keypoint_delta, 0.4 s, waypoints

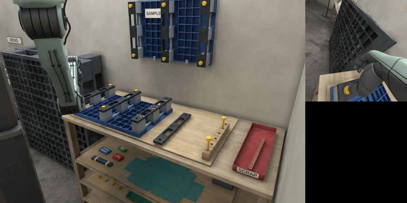R -518 497 1326, 0 100 0, -27 0 96, 52, tips 19 20 148, 31 92 150, 9 92 150, -13 49 79. Base. Camera 1447, -1 40 92, 100 3 0

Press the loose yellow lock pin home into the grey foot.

R501521497500501498498500506t500500500i500500500m500500500r500500501 B500500500
